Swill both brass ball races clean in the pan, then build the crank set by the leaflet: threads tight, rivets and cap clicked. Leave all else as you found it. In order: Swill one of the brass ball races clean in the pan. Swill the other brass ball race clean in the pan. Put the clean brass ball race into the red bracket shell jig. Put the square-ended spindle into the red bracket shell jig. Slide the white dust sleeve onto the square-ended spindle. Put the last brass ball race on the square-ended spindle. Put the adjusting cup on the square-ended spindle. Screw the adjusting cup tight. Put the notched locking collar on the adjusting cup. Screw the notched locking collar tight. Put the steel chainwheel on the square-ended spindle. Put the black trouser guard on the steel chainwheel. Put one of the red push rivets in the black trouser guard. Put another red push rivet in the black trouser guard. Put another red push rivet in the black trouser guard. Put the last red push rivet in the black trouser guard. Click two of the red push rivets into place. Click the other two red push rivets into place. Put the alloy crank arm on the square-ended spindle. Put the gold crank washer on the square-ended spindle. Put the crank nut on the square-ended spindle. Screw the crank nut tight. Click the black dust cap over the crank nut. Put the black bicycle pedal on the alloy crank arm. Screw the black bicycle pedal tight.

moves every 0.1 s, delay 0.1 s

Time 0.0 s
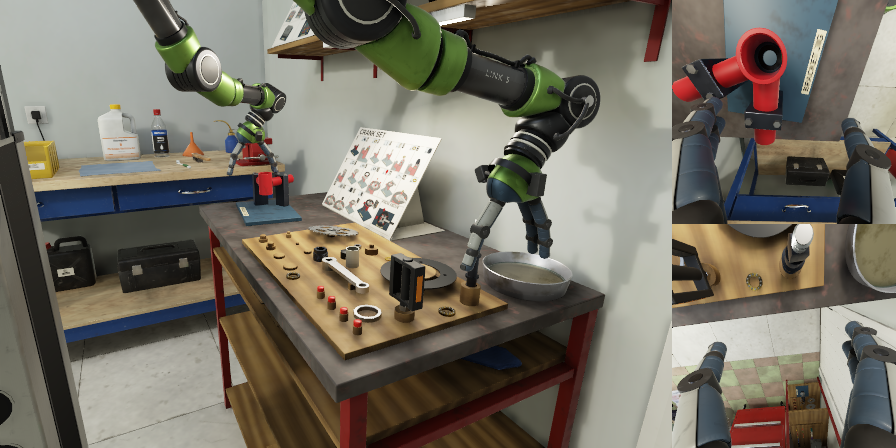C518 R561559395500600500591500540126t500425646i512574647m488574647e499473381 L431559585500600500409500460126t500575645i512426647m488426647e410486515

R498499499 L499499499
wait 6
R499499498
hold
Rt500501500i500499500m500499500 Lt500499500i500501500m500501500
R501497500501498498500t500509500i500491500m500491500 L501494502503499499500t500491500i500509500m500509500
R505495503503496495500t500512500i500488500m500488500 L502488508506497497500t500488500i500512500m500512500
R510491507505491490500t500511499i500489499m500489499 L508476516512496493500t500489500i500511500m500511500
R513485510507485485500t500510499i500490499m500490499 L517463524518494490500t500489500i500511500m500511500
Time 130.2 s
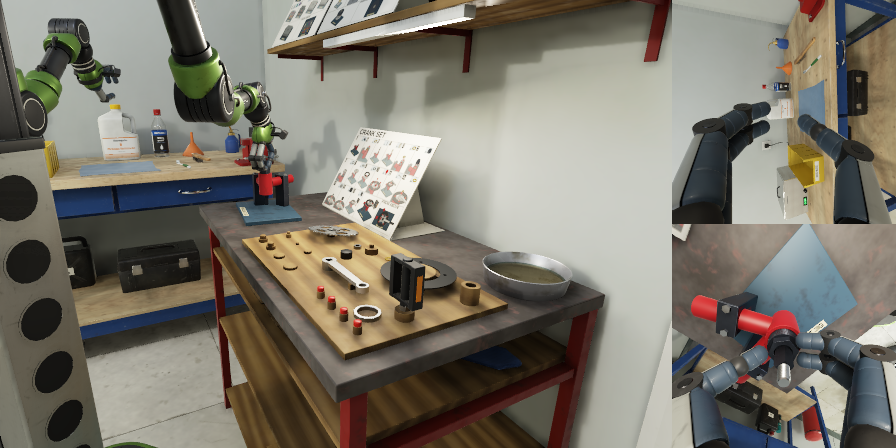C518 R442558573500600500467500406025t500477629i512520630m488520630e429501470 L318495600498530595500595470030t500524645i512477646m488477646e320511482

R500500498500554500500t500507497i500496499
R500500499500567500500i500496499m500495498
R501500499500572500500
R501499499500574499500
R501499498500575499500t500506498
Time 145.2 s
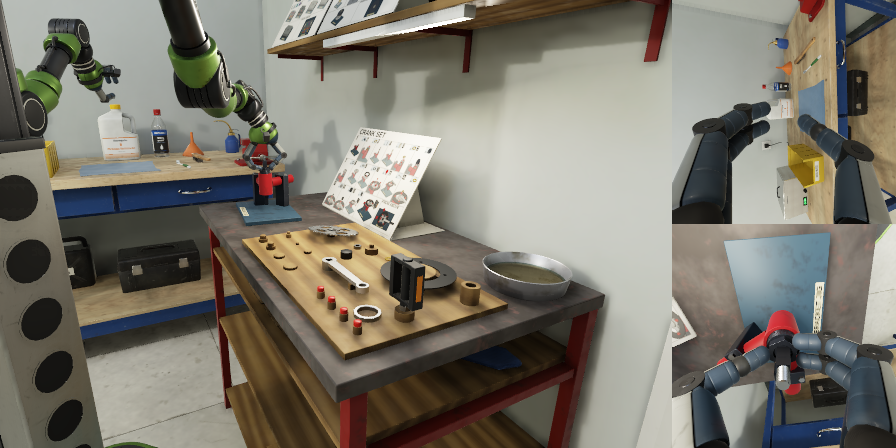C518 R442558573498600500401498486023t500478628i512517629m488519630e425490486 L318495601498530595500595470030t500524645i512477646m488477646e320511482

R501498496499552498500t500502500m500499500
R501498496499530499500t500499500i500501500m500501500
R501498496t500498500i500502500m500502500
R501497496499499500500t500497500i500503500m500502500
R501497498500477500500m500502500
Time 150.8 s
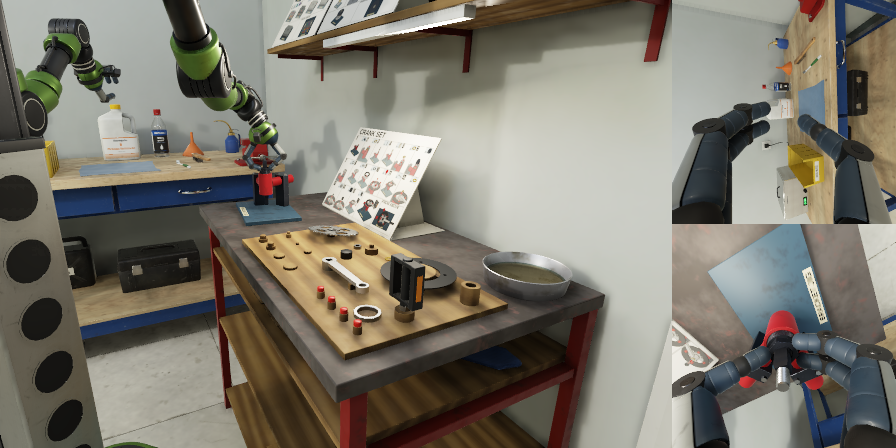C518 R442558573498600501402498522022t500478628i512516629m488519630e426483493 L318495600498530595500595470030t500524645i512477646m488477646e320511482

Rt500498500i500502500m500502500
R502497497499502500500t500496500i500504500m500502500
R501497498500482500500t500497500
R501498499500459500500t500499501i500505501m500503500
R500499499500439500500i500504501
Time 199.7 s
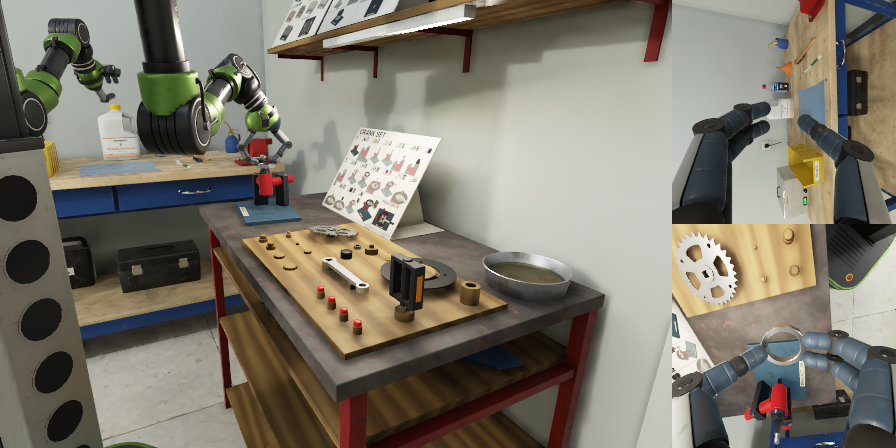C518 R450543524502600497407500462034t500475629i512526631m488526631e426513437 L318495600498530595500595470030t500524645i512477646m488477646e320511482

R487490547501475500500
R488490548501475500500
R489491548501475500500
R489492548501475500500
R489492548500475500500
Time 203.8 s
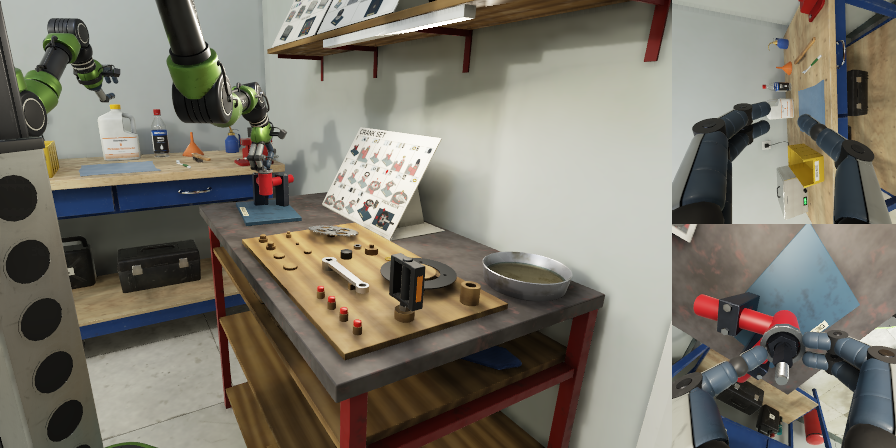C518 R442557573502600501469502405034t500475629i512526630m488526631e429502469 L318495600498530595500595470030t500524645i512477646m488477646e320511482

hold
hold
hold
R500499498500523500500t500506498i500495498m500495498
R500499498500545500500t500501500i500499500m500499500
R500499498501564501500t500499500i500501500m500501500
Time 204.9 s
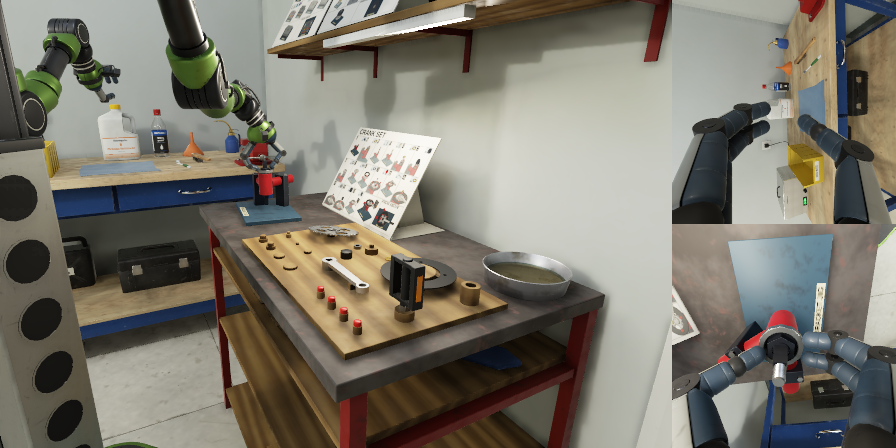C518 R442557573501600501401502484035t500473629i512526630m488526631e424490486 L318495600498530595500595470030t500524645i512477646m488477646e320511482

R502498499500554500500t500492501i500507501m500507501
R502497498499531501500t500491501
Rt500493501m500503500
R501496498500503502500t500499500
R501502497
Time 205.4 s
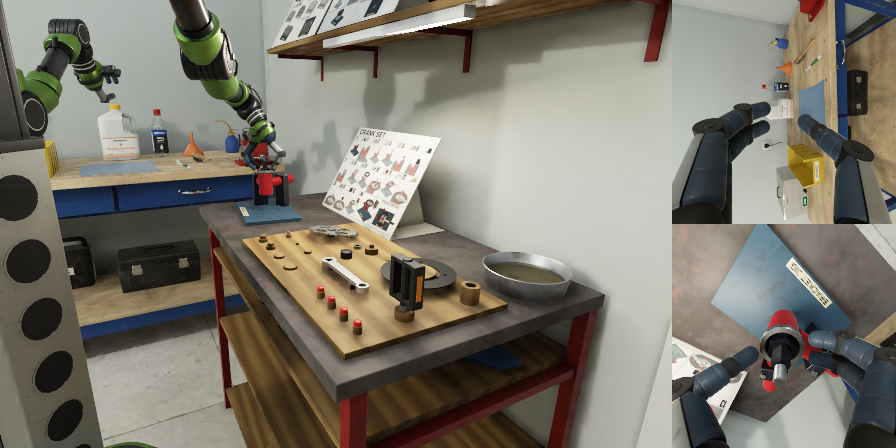C518 R442557574501600500409501541050t500465630i512532631m488532631e425479497 L318495601498530595500595470030t500524645i512477646m488477646e320511482

R501507498500497501500
R501509498500480501500
R500505499500458501500
R500502497500440500500
R500499497500430500500
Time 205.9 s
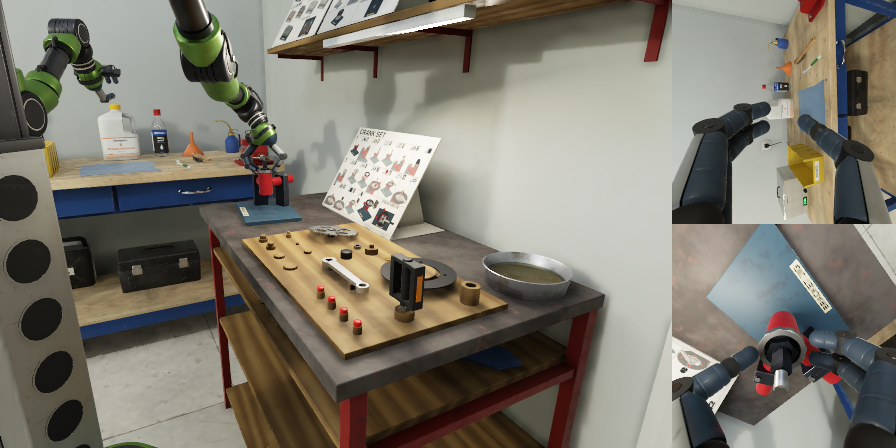C518 R442560574499600499401499516049t500466630i512533631m488532631e425487490 L318496601498530595500595470030t500524645i512477646m488477646e320511482

R501498496501427499500
R502499497501426500500t500501500
R502499498501427500500
R502499499501428500500i500498499m500499499
R502499500502444499500i500495499m500495499
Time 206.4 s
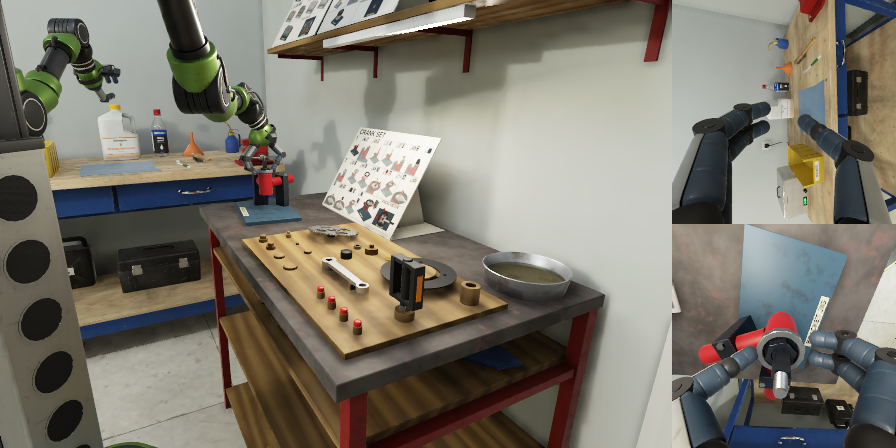C518 R442560573499600498434498425049t500466630i512533631m488532631e428500473 L318495600498530595500595470030t500524645i512477646m488477646e320511482

R502500499
R501500498502486500500i500495500m500495500
R500500498t500503499i500499500m500499500
R500501498500515501500t500508497i500497499m500497499
R500501498500537500500t500512496i500494498m500495498
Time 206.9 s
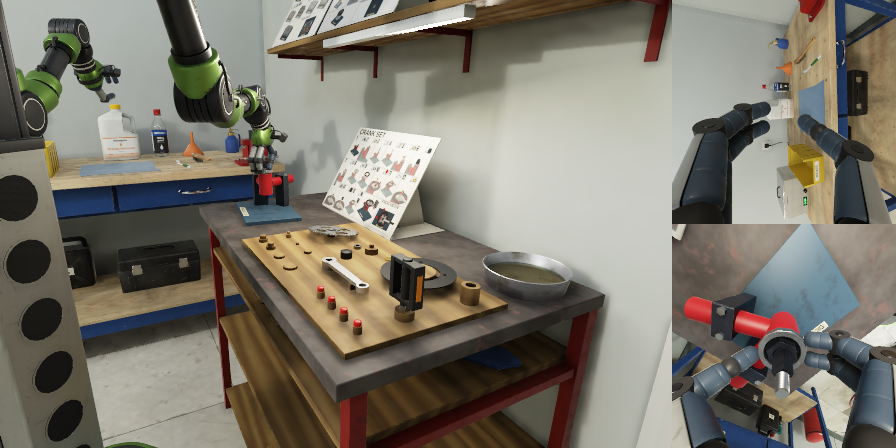C518 R442560573500600500468500405043t500467630i512527631m488527630e429501470 L318495600498530595500595470030t500524645i512477646m488477646e320511482

R500501498500558500500t500512495i500493497m500493497
R499500498500569500500t500512496i500493498m500493498
R499499498500574499500t500512496m500493498
R500499498500575499500
R500499499500575498500
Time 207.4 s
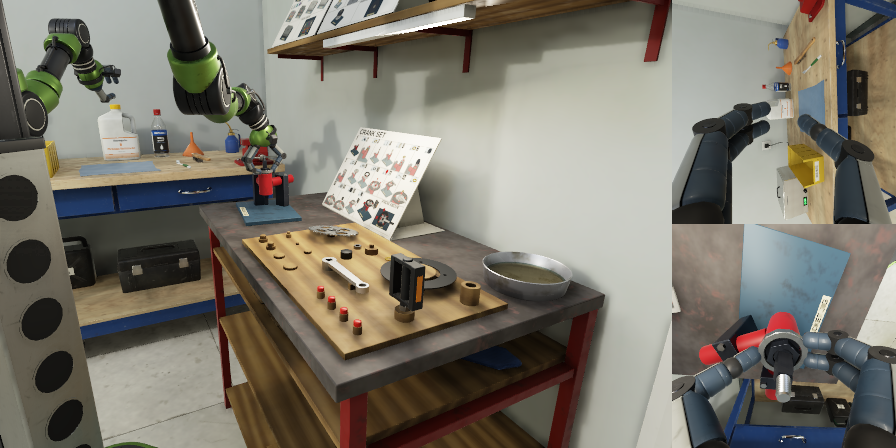C518 R442560573498600500409498458039t500469629i512526630m488526630e426494481 L318495601498530595500595470030t500524645i512477646m488477646e320511482

R500499499500574498500
R501499498499561498500
R501499498499539499500
R501499497499519499500
hold
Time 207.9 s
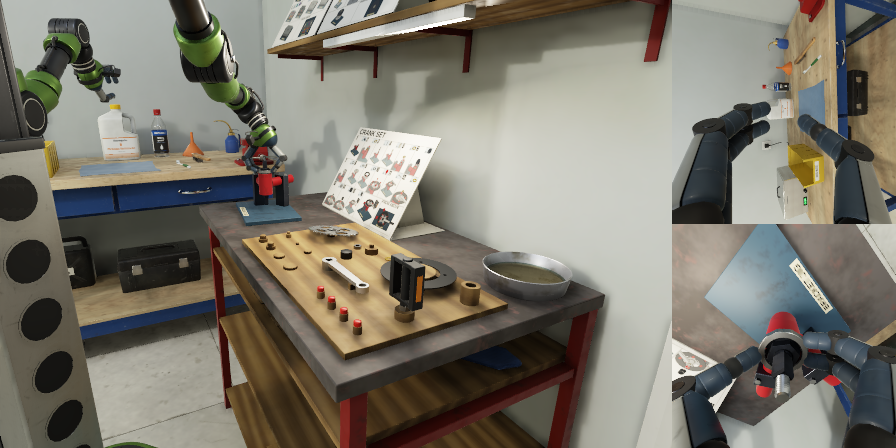C518 R442560573500600500408500538039t500470629i512526630m488526630e426478497 L318495600498530595500595470030t500524645i512477646m488477646e320511482

hold
hold
R500498498t500508497i500495498m500495498
Rt500503499i500498499m500498499
R500497498t500499500i500501500m500501500
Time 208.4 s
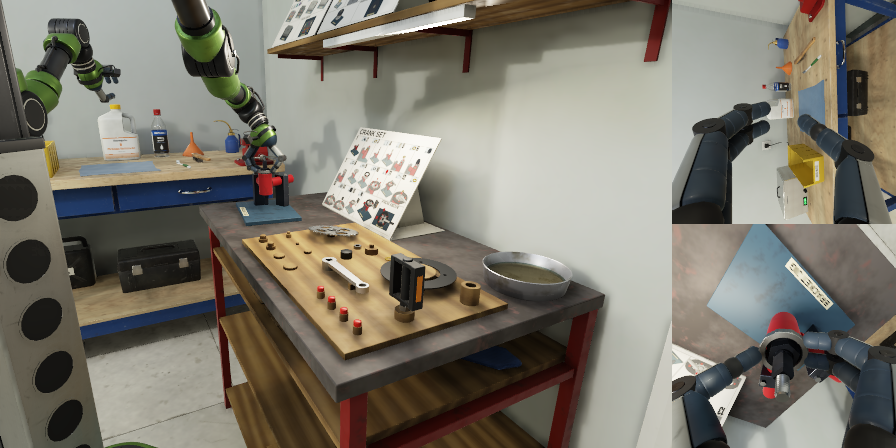C518 R442560573500600500409500541040t500469629i512527630m488527630e426478498 L318495600498530595500595470030t500524645i512477646m488477646e320511482

R500497498500496500500t500498501i500502500m500502500
R500497498500477500500t500497503i500503500m500503500
R500498497500454500500
R501499496500436500500
R501499496501429500500
R502498497501426500500
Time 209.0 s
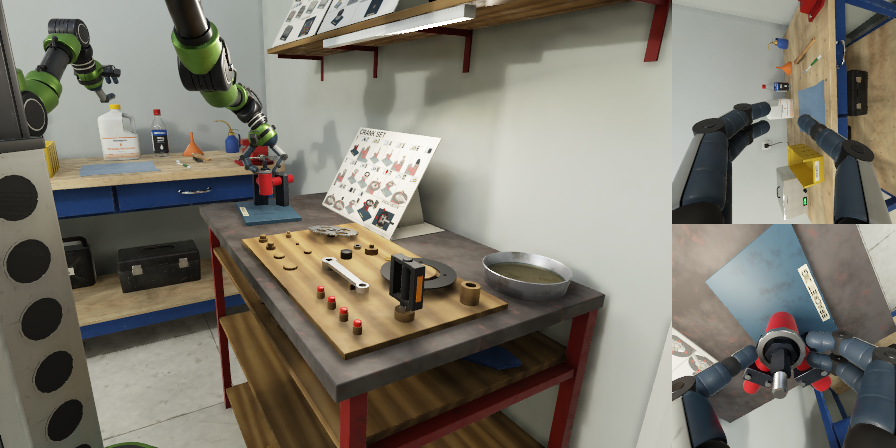C518 R442560573499600499400499493047t500465632i512530630m488530630e425491485 L318495601498530595500595470030t500524645i512477646m488477646e320511482

R502499497501426499500
R502499498501427499500
R502499499502431499500t500503498i500497501m500497501
R502499500502449500500t500501499i500499500m500500501
R501500500502471500500t500505499i500498500m500498500
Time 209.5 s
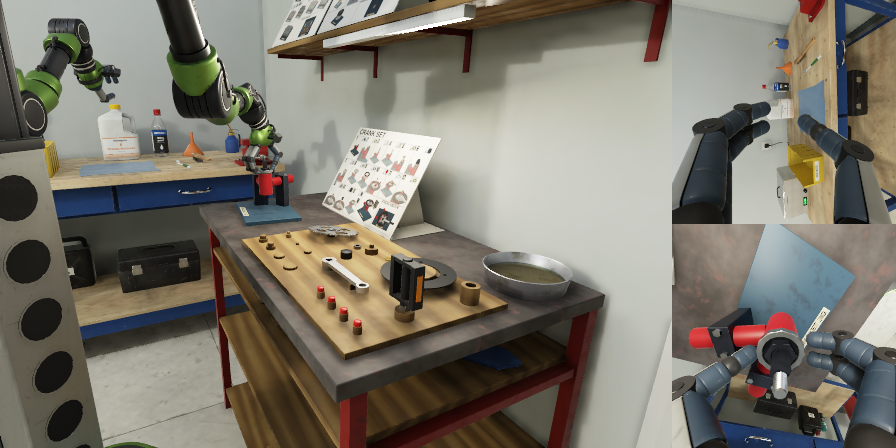C518 R442560573500600498453499412045t500466631i512529630m488529630e429501471 L318495600498530595500595470030t500524645i512477646m488477646e320511482

Rt500508498i500496498m500495498
R500501498500499500500t500511496i500493497m500493497
R500501497500519500500i500494498
R499501497500541500500t500512494i500491498m500492498
R499500497500561500500
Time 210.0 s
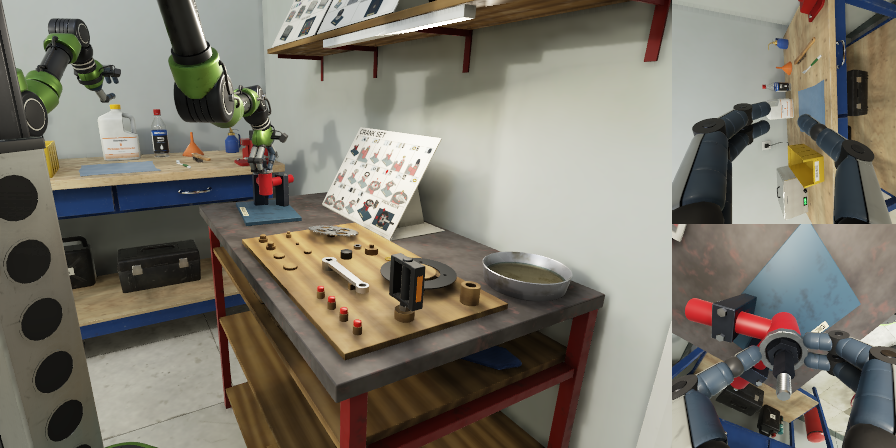C518 R443560573500600500460500408039t500470630i512526629m488527629e428501471 L318495601498530595500595470030t500524645i512477646m488477646e320511482

R499500498500571500500i500493499
R499500499500574499500
R500500499500575499500
R500500499500575498500
R501500499500573498500t500510496i500494498m500494498
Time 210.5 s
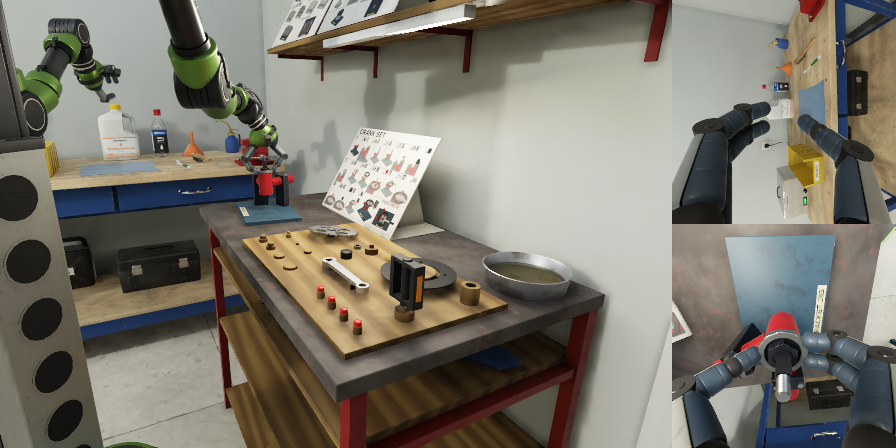C518 R442560573498600500402498481039t500469629i512525630m488526629e425490486 L318495600498530595500595470030t500524645i512477646m488477646e320511482

R501499498499557498500t500504499i500497500m500497500
R501498498499535498500t500499500i500500501m500500501
R501497497t500498500i500502500m500502500
Rt500498502i500503500m500503500
R501497497500485500500t500498503i500503500m500503500
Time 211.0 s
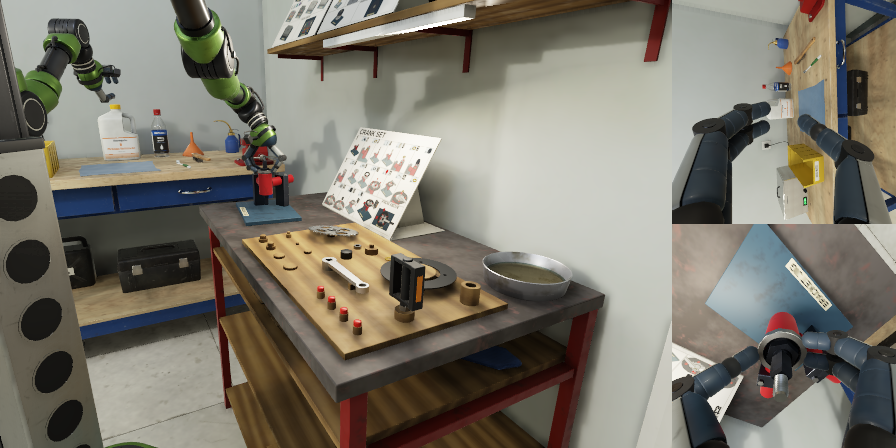C518 R442560573500600500408500540043t500467629i512526630m488527630e426478497 L318495601498530595500595470030t500524645i512477646m488477646e320511482

R501498498500461500500
R501499497500441500500i500503500m500503501
R501498496500430500500t500501498i500504501m500503501
R502498496501427499500
R502498497501426499500
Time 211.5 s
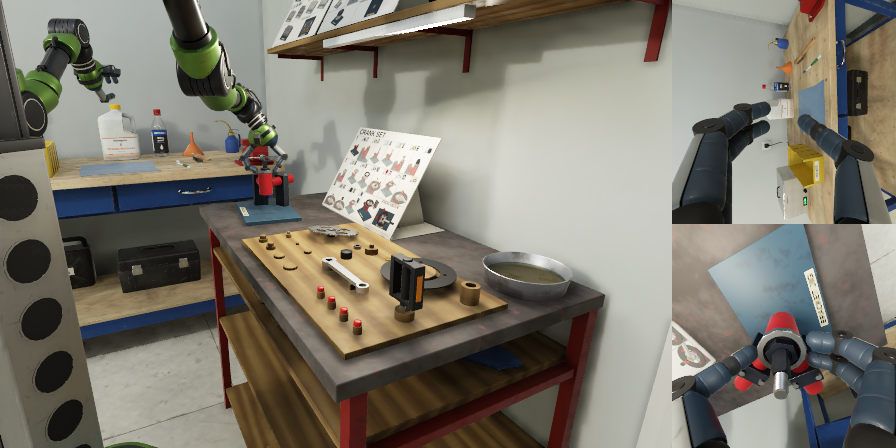C518 R442560573499600499402499479048t500466631i512531631m488531631e425494482 L318495600498530595500595470030t500524645i512477646m488477646e320511482

R502499498501427499500t500501499
R502499499501428500500t500501500i500499500m500499500
R502499499502442500500i500495500m500495500
R502499499502464500500
R501500499i500498500m500498500
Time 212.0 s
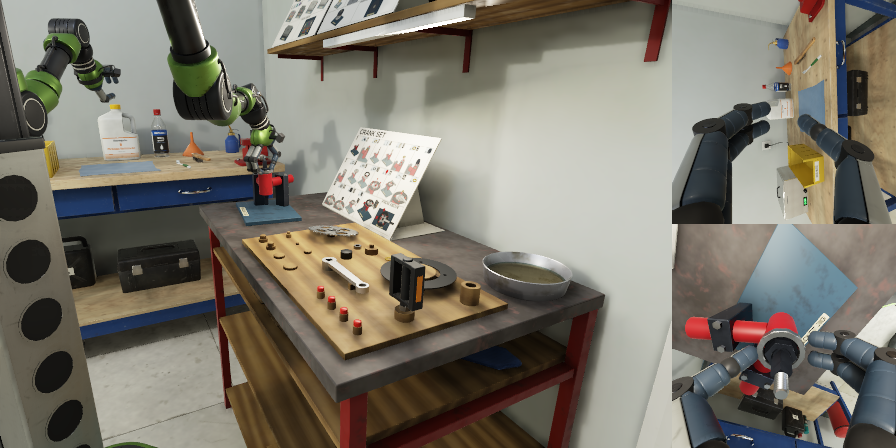C518 R442560573500600499461499408046t500466630i512529631m488529631e429501470 L318495600498530595500595470030t500524645i512477646m488477646e320511482

R500501499t500504499i500499499m500500499
R500502498500513500500t500509496i500496498m500496498
R500501498500535500500t500513494i500493497m500493497
R499500498500556500500m500493498
R499499498500568500500t500512495i500494498m500493498
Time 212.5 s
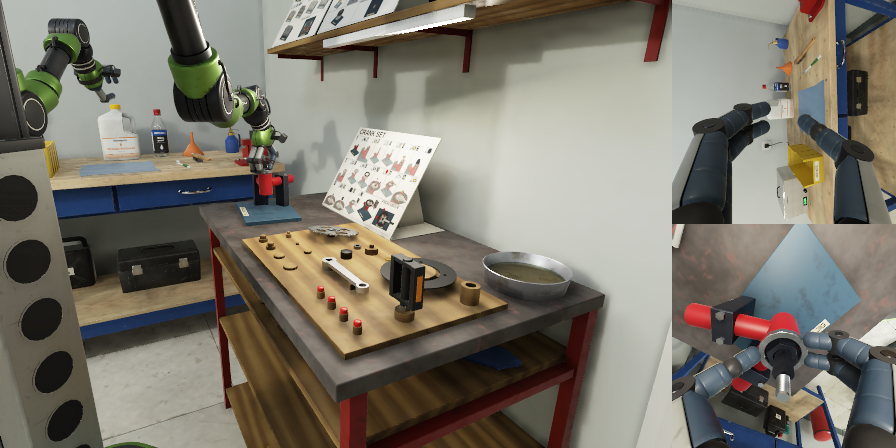C518 R442560573500600499450499413039t500470628i512525629m488526629e428500472 L318495601498530595500595470030t500524645i512477646m488477646e320511482

R499499498500574499500t500511496
R500499499500575499500
R500499499500575498500
R500499499500574498500
R501499499500563498500
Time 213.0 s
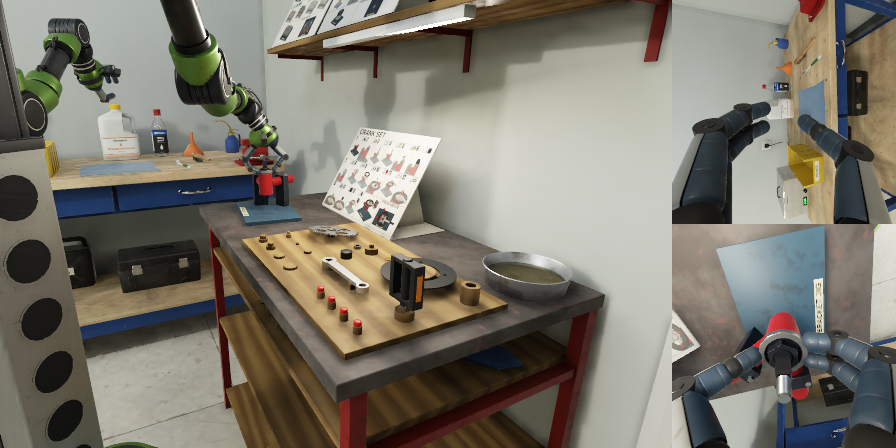C518 R442560573498600500400498496039t500470628i512525629m488526629e425487489 L318495600498530595500595470030t500524645i512477646m488477646e320511482

R501498498499542498500
hold
hold
hold
hold
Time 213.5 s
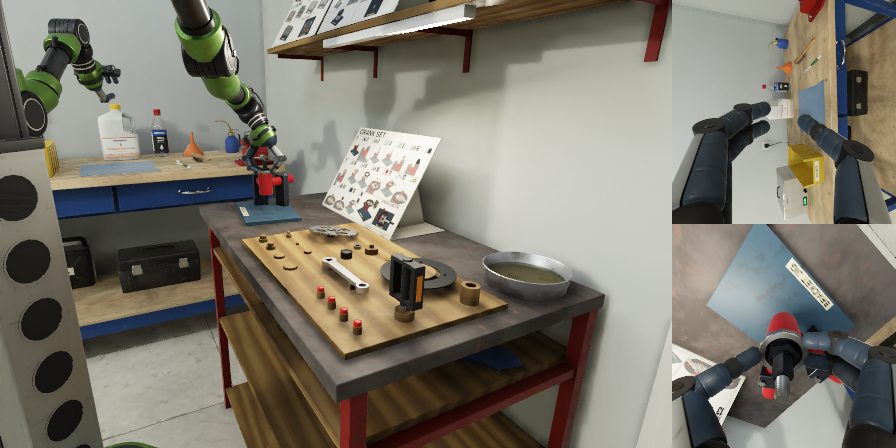C518 R442560573500600500409500541038t500470628i512525629m488526629e426477498 L318495601498530595500595470030t500524645i512477646m488477646e320511482

Rt500508498i500495499m500494499
R501498498t500503499i500498499m500498499
R501497498t500499500i500501500m500501500
R501497498500496500500t500498500i500502500m500502500
R500497498500477500500t500497503i500503500m500503500
R500498498500454500500
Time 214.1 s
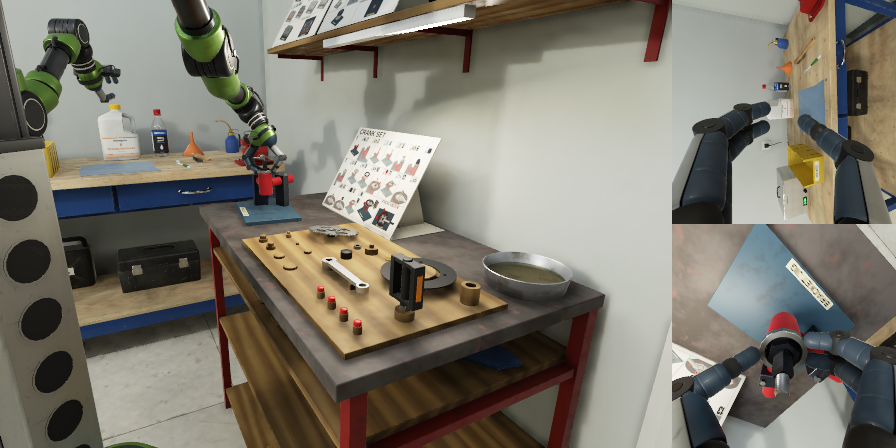C518 R442560574500600499407500536044t500467629i512528630m488528630e426479497 L318495601498530595500595470030t500524645i512477646m488477646e320511482

R500499497500436500500t500499502
R501499496501429500500
R501498496501427500500t500501499i500502501m500502501
R502499497501426500500t500501498
R502499498501427500500i500502501
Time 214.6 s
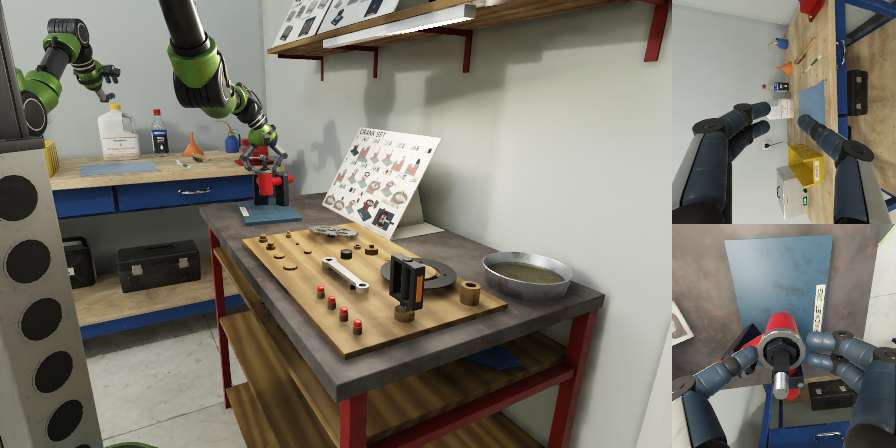C518 R442560573499600498417498445047t500466631i512530630m488531630e426497477 L318495600498530595500595470030t500524645i512477646m488477646e320511482

R502499499502430500500t500500499i500497500m500497500
R502499499502449499500t500500501i500495500m500495500
R501500499502471499500m500495500
Rt500504499i500499500m500499500
R500501498500499501500t500509497i500497499m500497499
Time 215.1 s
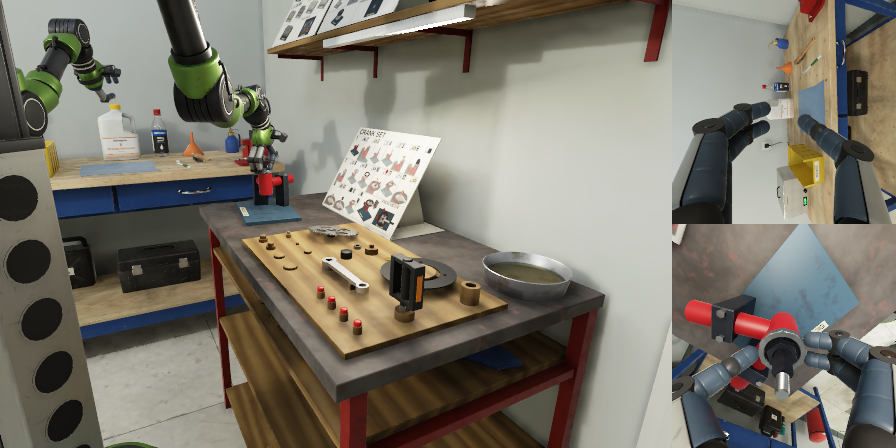C518 R442560573501600500468500405043t500467631i512527631m488527631e429502470 L318495600498530595500595470030t500524645i512477646m488477646e320511482

R500501498500519501500t500512495i500495498m500495498
R500501498500541501500t500512494i500494497m500493497
R499500498500561500500t500513495i500493498m500492498
R499500498500570499500t500512496m500493498
R499499498500574499500
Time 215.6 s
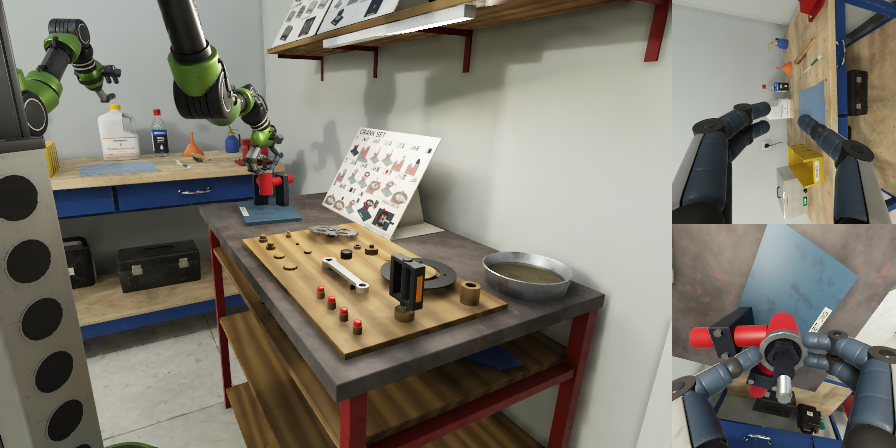C518 R442560573499600499424498435038t500470629i512525630m488526630e427498475 L318495601498530595500595470030t500524645i512477646m488477646e320511482

R500500499500575498500
R500500499500575498500
R501500499500574498500t500510496i500494498m500494498
R501498498499557498500t500504498i500497499m500497499
R501498498499535498500t500499500i500500501m500500501
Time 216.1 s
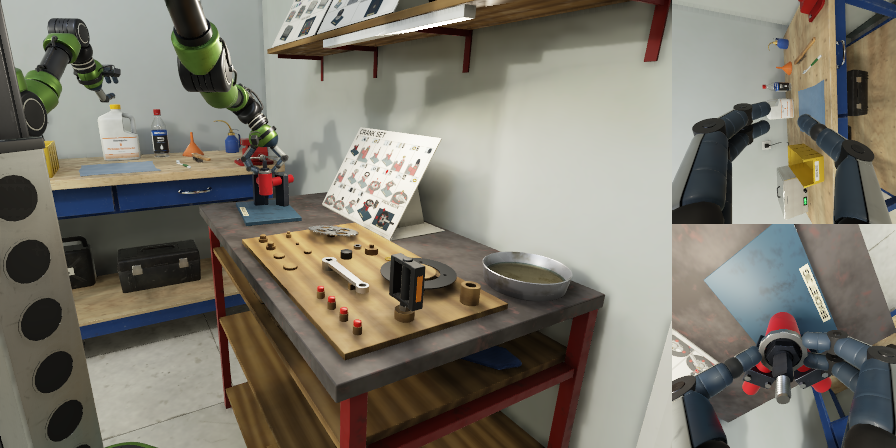C518 R442560573499600501404499529039t500470629i512525630m488526630e426482494 L318495600498530595500595470030t500524645i512477646m488477646e320511482

R501497498t500498500i500502500m500502500
Rt500498502i500503500m500503500
R501497497500485500500t500498504i500503500m500503500
R501497497500461501500t500498503
R501498496500440500500
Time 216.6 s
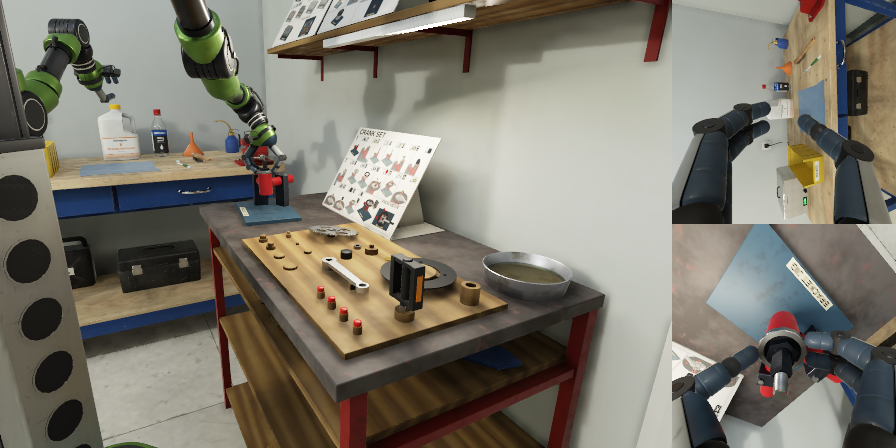C518 R442560574500600500404500527046t500466632i512528630m488529630e425482494 L318495601498530595500595470030t500524645i512477646m488477646e320511481

R501498496500430500500t500501498i500503501m500503501
R501498497501427499500i500503501
R502499497501426499500i500503501
R502499498501427499500
R502499498501428500500i500499500
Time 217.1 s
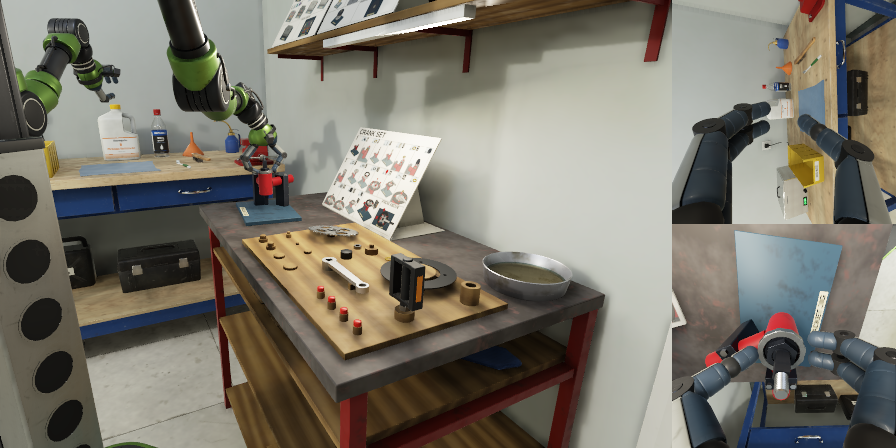C518 R442560573500600498426499433048t500466630i512532631m488532631e427498475 L318495600498530595500595470030t500524645i512477646m488477646e320511482

R502499499502442500500i500496499m500496499
R502500500502464500500
R501501499i500495500m500495500
Rt500503499i500499500m500499500
R500501498500513500500t500507498i500497499m500497499
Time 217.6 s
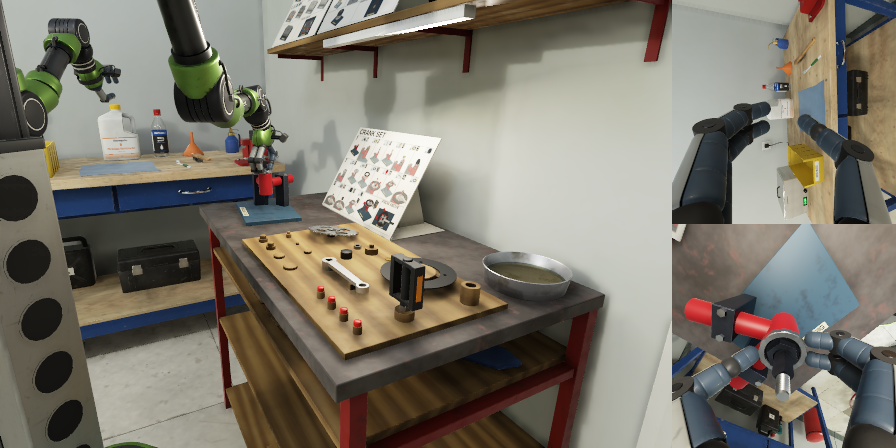C518 R443560573500600500469500405043t500467630i512527631m488527631e429502470 L318495600498530595500595470030t500524645i512477646m488477646e320511482

R500501498500535500500t500511496i500494498m500494498
R499500498500556500500t500512495i500493497m500493497
R499500498500568500500i500494498m500494498
R500499499500573499500t500512496i500493498m500493498
R500499499500575499500
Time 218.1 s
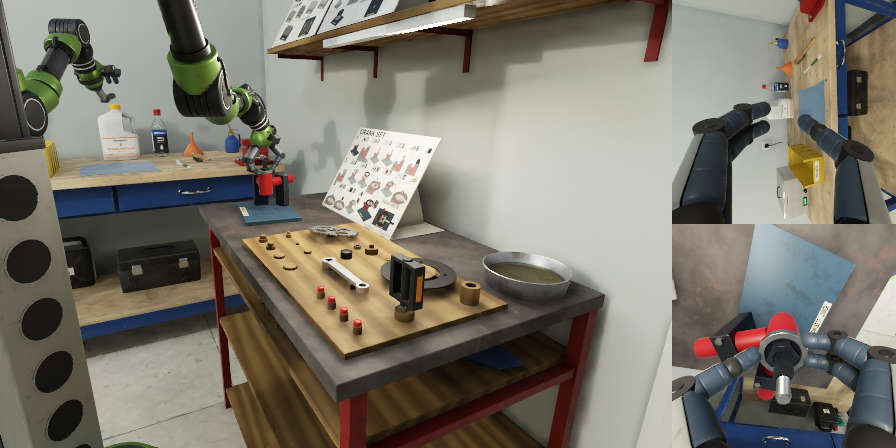C518 R442560573498600499416498446038t500470628i512525629m488526630e426497477 L318495601498530595500595470030t500524645i512477646m488477646e320511482

R500499499500575498500
R500499499500574498500
R501499499499563498500
R501498498499542498500
hold
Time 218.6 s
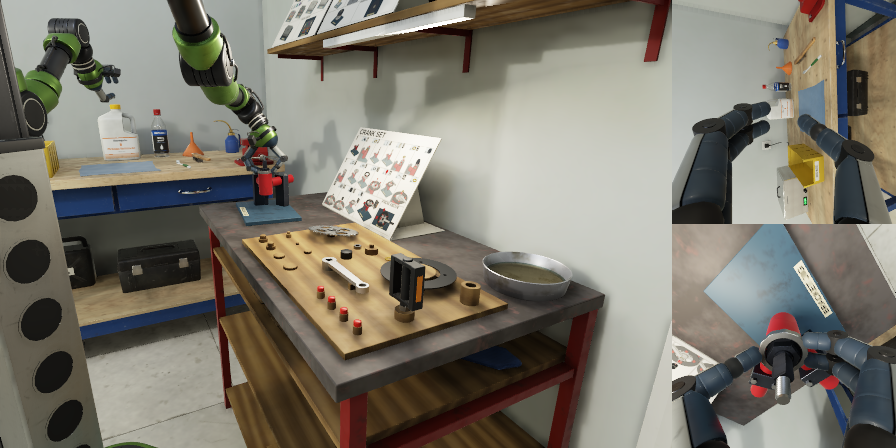C518 R442560573499600500406500535038t500470628i512525630m488526630e426479496 L318495600498530595500595470030t500524645i512477646m488477646e320511482

hold
R501499498500502500500
hold
R501499498
hold
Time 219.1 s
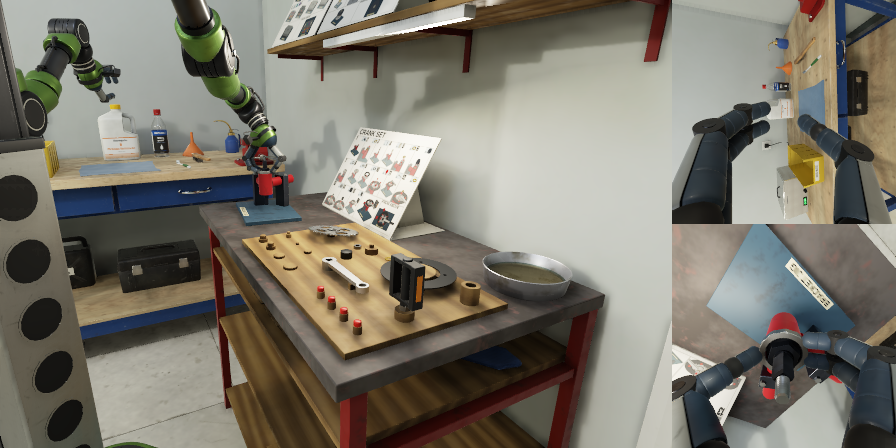C518 R442560573500600500409500541038t500470629i512525630m488526630e426478498 L318495600498530595500595470030t500524645i512477646m488477646e320511482

Rt500508497i500495498m500494498
R501498498t500503499i500498499m500498499
Rt500499500i500501500m500501500
R501497498t500498500i500502500m500502500
R501497498500498500500t500497502i500503500m500503500
R500497498500479500500t500497503
R500498498500456500500
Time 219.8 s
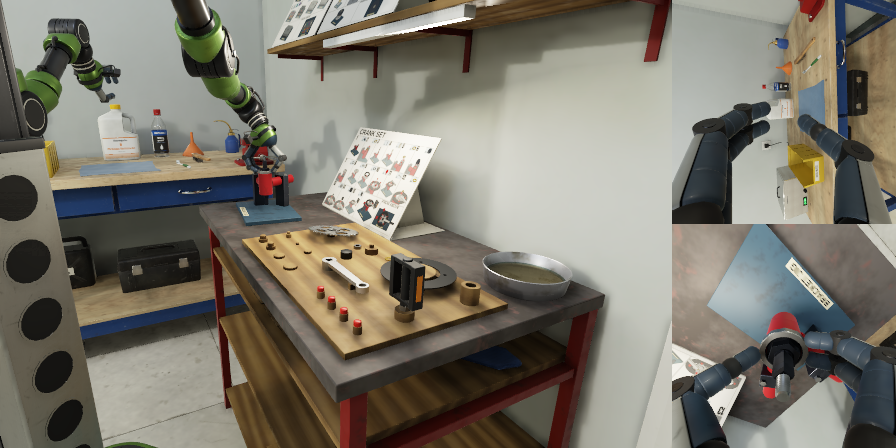C518 R442560573500600500408500540044t500467630i512529630m488529630e426479497 L318495601498530595500595470030t500524645i512477646m488477646e320511482

R500499497500437500500t500501499i500503501m500502501
R501499496500429500500t500501498m500502501
R502499496501427499500m500502501
R502499497501426499500
R502499498501427499500
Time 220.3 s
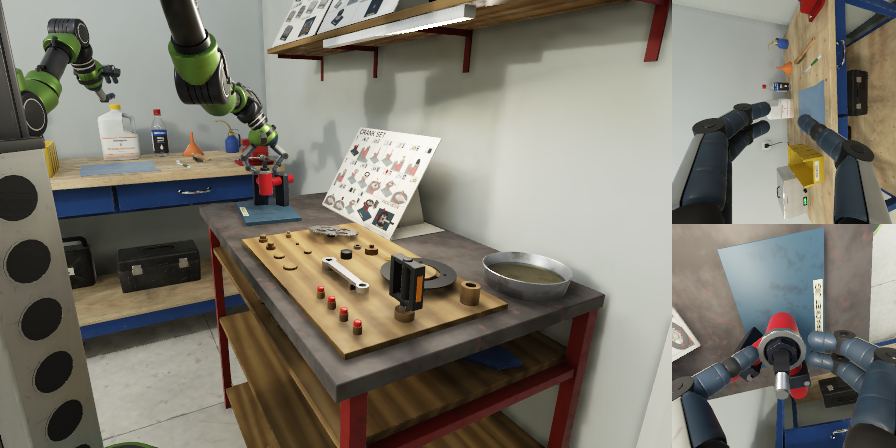C518 R442560573499600499411499455048t500467630i512532631m488532631e426497478 L318495600498530595500595470030t500524645i512477646m488477646e320511482

R502499499501429500500i500497500m500498500
R502499499502447500500i500496500m500495500
R501500499502469500500i500495500
R501501499t500501500i500499500m500499500
R500501499501498500500t500506499i500498499m500498499
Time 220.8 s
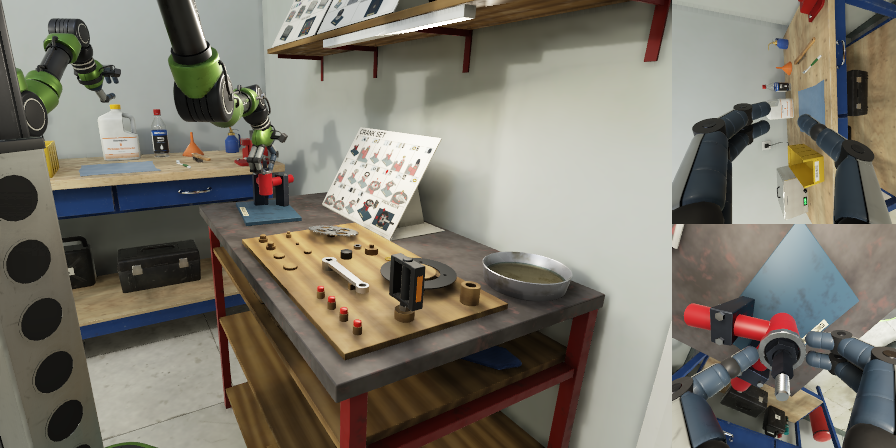C518 R443560573500600500467500406044t500466629i512528631m488528631e429502470 L318495600498530595500595470030t500524645i512477646m488477646e320511482

R500501499500517500500t500510497i500495498m500495498
R500501498500539501500t500513495i500492497m500492497
R499501498500559500500
R499500498500570500500t500511496i500493498m500492498
R499499499500574499500
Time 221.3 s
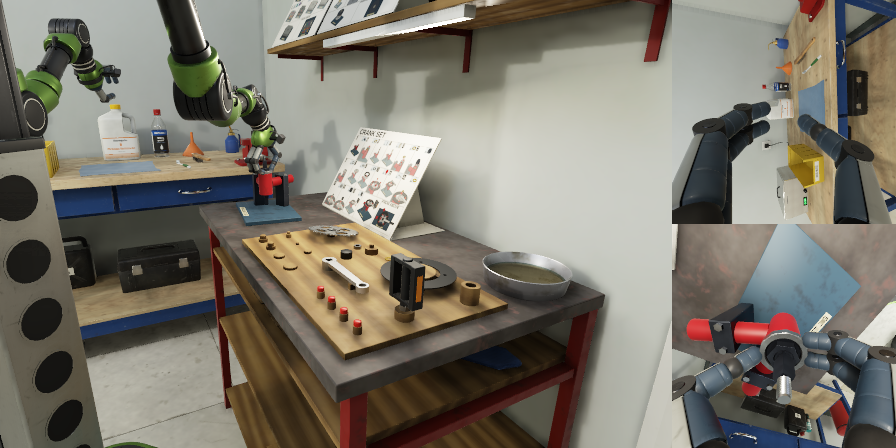C518 R443560573499600499432499426039t500470628i512525630m488527630e427499475 L318495601498530595500595470030t500524645i512477646m488477646e320511482

R500499499500575499500
R500499499500575498500
R500500500500574498500
R501499499499559498500t500505498i500497499m500496499
R501498499499537499500t500499500i500500501m500500501
